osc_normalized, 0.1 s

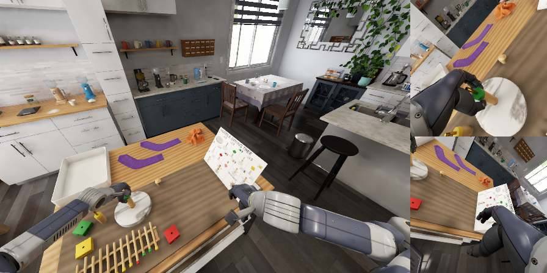R 364 -120 1192, 0 0 -100, 97 26 0, 70, tips 15 5 125, 24 90 126, 6 89 125, -10 40 66, -22 39 60. L 497 415 1013, 1 -3 -100, -99 -16 -1, 22, tips 15 -28 124, 24 -66 125, 7 -65 125, -10 -43 56, -22 -42 51. Base. Head 0 37. Camera 120 2 1706, 80 0 -61, 0 -100 0

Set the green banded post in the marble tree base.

[0.000, 0.000, 0.000, 0.000, 0.000, 0.000, -0.45, 0.000, 0.000, 0.000, 0.000, 0.000, 0.000, 0.000, 0.000, 0.000, 0.000, 0.000, 0.000, 0.000, 0.000, 0.000, 0.002, 0.001, 0.000, 0.001, -0.001, -0.150, 0.85, 0.000, 0.000, 0.000, 0.000, 0.000, 0.000, 0.000, 0.000, 0.000, 0.000, 0.000, 0.000, 0.000, 0.000, 0.000, 0.000, 0.000, 0.000, 0.000, 0.000]
